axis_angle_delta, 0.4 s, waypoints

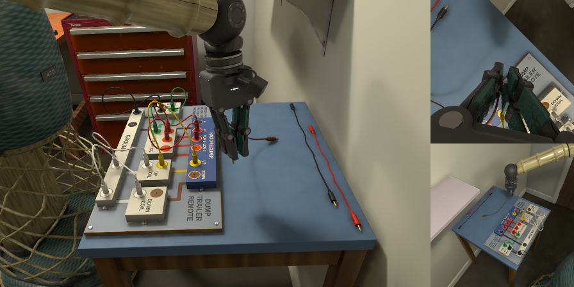R 759 -212 143, 13 -14 -98, -77 -64 -2, 10. Camera 850 -690 493, -21 79 -58, 97 23 -3

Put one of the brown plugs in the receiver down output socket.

position: -6.9 0.7 -2.5; rotation: 0.73 0.67 0.14 24.8; gripper: 0.0
